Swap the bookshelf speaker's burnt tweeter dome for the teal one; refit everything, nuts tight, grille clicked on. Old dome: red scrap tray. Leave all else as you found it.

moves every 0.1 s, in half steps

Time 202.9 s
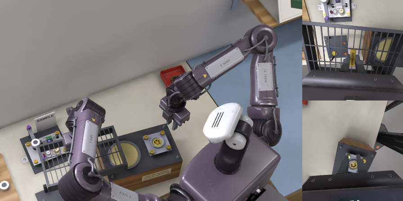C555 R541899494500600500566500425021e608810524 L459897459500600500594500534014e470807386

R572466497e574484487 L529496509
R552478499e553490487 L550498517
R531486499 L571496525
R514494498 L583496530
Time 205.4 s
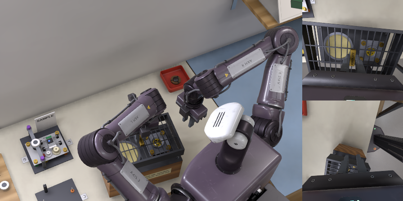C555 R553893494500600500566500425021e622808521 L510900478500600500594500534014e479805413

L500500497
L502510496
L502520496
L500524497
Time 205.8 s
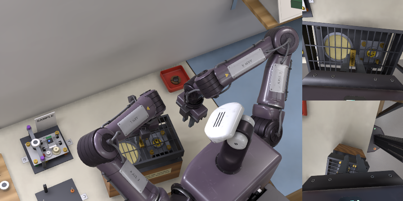C555 R553893494500600500566500425021e622808521 L510904478500600500594500534014e479807414

L500524497
L500524497
L502524496
L502520496
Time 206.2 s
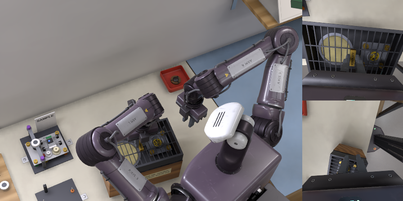C555 R553893494500600500566500425021e622808521 L510910478500600500594500534014e478810416

L500516497
L500522497
L500526497
L500528497
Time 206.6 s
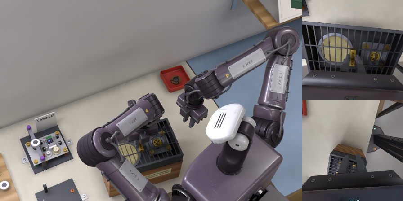C555 R554893493500600500566500425021e621808521 L510910478500600500594500534015e478810417

L500524497
L500514497
L500506497
L500496497
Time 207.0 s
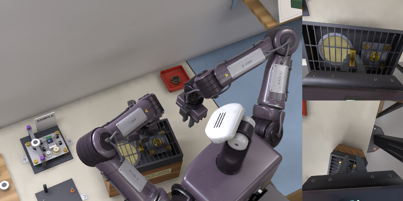C555 R553893494500600500566500425021e621808521 L510910478500600500594500534014e478811417

L500490497e503492497
L500488497e504490499
Le503494500
hold
hold
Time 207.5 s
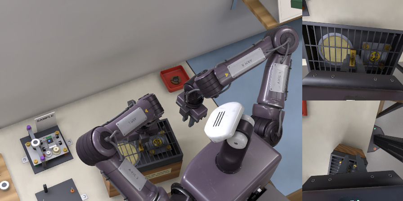C555 R553893494500600500566500425021e622808521 L510910478500600500594500534014e478810416

L500492497
L500498497500500500524
hold
hold
hold
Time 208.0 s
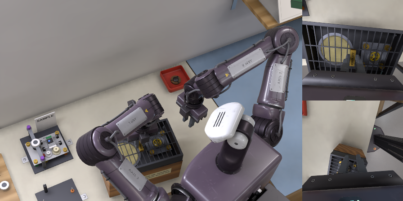C555 R554893494500600500566500425021e621808521 L510910478500600500594500534014e478810417

hold
L502500496
L502498496
L502488496
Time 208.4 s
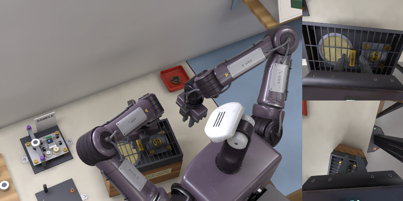C555 R553893494500600500566500425021e621808521 L510910478500600500594500534038e478810417

L502472496
L502448496
L500426497
L500416497
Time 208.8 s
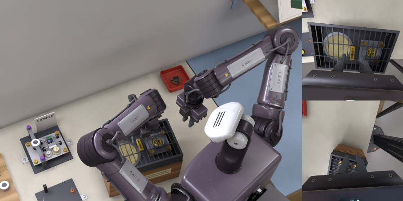C555 R553893494500600500566500425021e621808521 L510899478500600500594500534038e479805413

L502420496e521466476
L500440497e519474483
L500462497e512486492
L501484499e506494498
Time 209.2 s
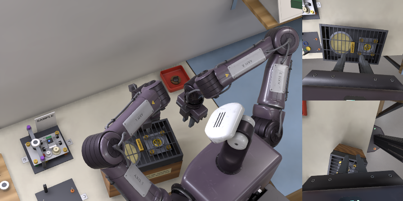C555 R554893493500600500566500425021e622808521 L510886477500600500594500534038e483799408

hold
L500500497
hold
hold
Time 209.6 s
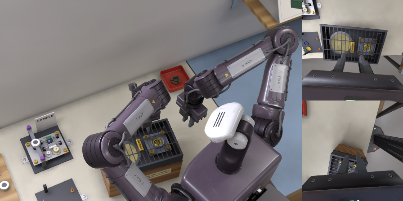C555 R553893494500600500566500425021e621808521 L510885478500600500594500534038e483799408

hold
hold
hold
hold
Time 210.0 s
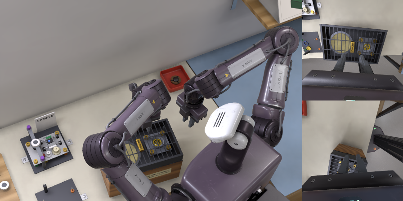C555 R554893494500600500566500425021e622808521 L510885478500600500594500534038e483799408

hold
hold
hold
hold
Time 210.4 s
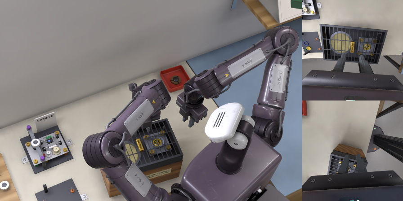C555 R554893494500600500566500425021e622808521 L510885478500600500594500534038e483799408

done
